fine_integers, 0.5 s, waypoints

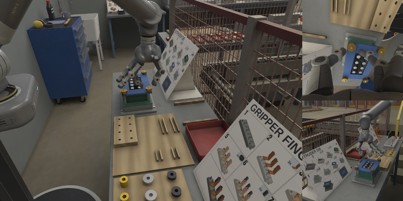R 609 44 1011, -6 1 -100, -99 8 6, 38, tips 0 -32 176, 30 125 157, 0 29 178, -30 123 158. Base. Camera 340 -745 1427, 29 80 -53, 93 -36 -4
60941,4401,101071,21021,-22818,-702,3760,0,-3159,17588,3034,12500,15676,0,2931,17777,-3034,12330,15833,0,0,0

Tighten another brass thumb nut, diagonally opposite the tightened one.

61258,3677,99234,21603,-22251,-688,3800,0,-3171,17579,3034,12494,15686,0,2870,17776,-3034,12480,15756,8,-2,-1
